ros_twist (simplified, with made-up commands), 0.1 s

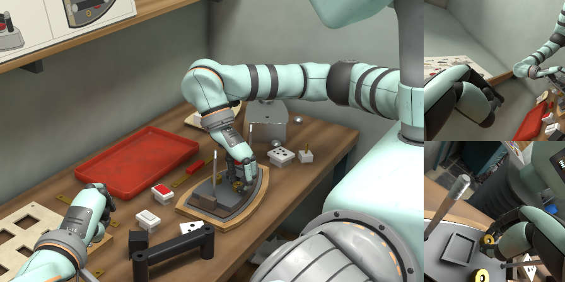R 434 -190 47, 0 0 -100, -96 28 0, 15, tips 14 25 104, 20 53 105, 6 52 105. L 451 130 166, 34 -78 -53, -20 49 -85, 0, tips 18 -37 67, 15 -39 104, 5 -37 62. Base. Camera -43 596 650, 49 -72 -49, -82 -58 3

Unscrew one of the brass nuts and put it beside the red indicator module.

right_twist: {linear: {x: 0.000, y: 0.000, z: 0.000}, angular: {x: -0.07, y: -0.02, z: 2.10}}
right_gripper: {position: 0.001}
right_thumb: {thumb_x: 0.000, thumb_y: 0.000, thumb_z: 0.000}
right_index: {index_x: 0.000, index_y: 0.000, index_z: 0.000}
right_middle: {middle_x: 0.000, middle_y: 0.000, middle_z: 0.000}
left_twist: {linear: {x: 0.000, y: 0.000, z: 0.000}, angular: {x: 0.00, y: 0.00, z: 0.00}}
left_gripper: {position: 0.000}
left_thumb: {thumb_x: 0.000, thumb_y: 0.000, thumb_z: 0.000}
left_index: {index_x: 0.000, index_y: 0.000, index_z: 0.000}
left_middle: {middle_x: 0.000, middle_y: 0.000, middle_z: 0.000}
cmd_vel: {linear: {x: 0.000, y: 0.000}, angular: {z: 0.00}}
